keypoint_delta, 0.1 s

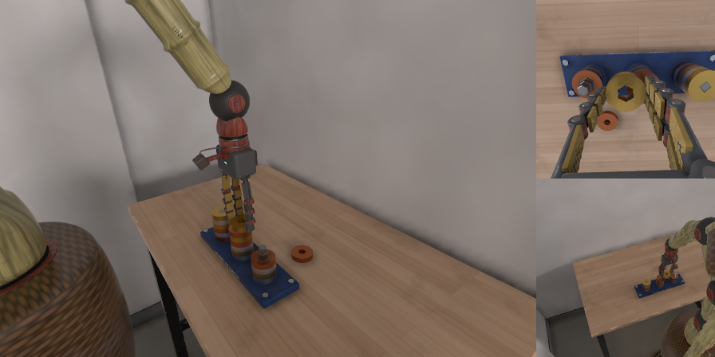R -86 385 642, -1 100 1, -57 -1 82, 57. Base. Camera 533, -2 41 91, 100 6 0

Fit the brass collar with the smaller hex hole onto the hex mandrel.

R529504466492498512512500485
